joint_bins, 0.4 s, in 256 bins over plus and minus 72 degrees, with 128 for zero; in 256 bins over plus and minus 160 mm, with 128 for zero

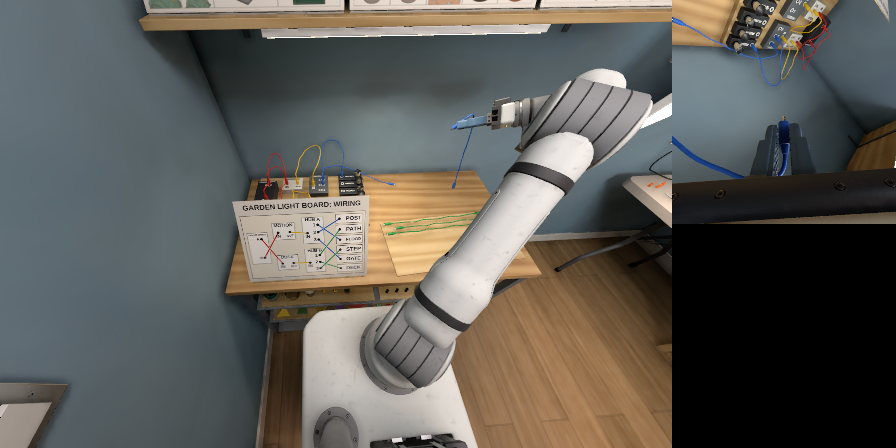R joints 45 39 72 60 95 -83, 604 -278 409, 42 79 -44, -62 60 50, 11. Torso joints 520. Base. Camera -2 145 772, 59 -4 -80, -7 -100 0

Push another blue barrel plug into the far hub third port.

127 131 124 129 129 125 0 128 128 128 128
